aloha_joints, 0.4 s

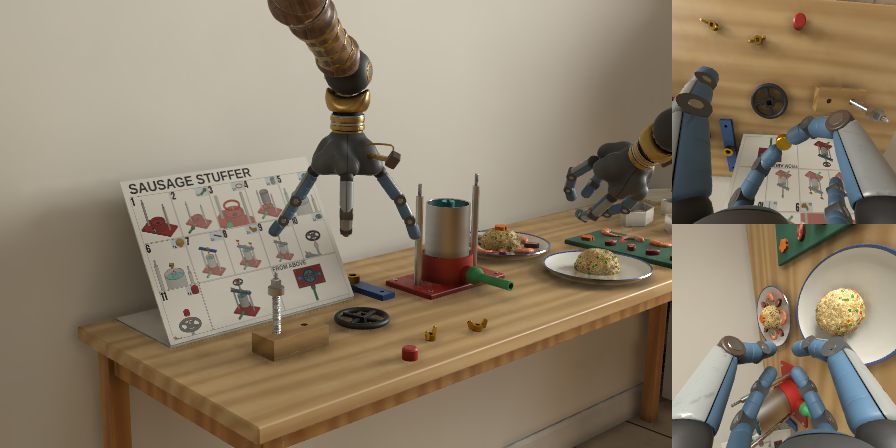R joints 93 58 -143 124 -21 -63 -51, 543 -337 166, 76 -16 -63, -33 75 -58, 37, tips 0 -28 179, 29 0 179, 0 29 179, -29 0 179. L joints 46 79 -118 98 73 -64 17, 641 244 177, 0 1 -100, -75 66 0, 18, tips 0 19 162, 121 0 175, 0 -18 162, -126 0 173. Torso joints 536. Base. Camera -590 1339 591, 73 -64 -24, -66 -75 0
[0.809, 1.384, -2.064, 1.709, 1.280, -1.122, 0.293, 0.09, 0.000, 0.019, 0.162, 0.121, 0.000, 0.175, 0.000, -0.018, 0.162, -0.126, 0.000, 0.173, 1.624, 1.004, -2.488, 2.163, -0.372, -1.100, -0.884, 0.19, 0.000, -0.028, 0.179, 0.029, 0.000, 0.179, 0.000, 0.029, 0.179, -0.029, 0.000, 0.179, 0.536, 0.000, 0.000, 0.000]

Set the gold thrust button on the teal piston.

[0.654, 1.433, -1.959, 1.718, 1.360, -1.215, 0.393, 0.02, 0.000, 0.017, 0.161, 0.121, 0.000, 0.175, 0.000, -0.014, 0.160, -0.132, 0.000, 0.168, 1.625, 1.005, -2.487, 2.163, -0.371, -1.099, -0.884, 0.19, 0.000, -0.028, 0.179, 0.029, 0.000, 0.179, 0.000, 0.029, 0.179, -0.029, 0.000, 0.179, 0.536, 0.000, 0.000, 0.000]
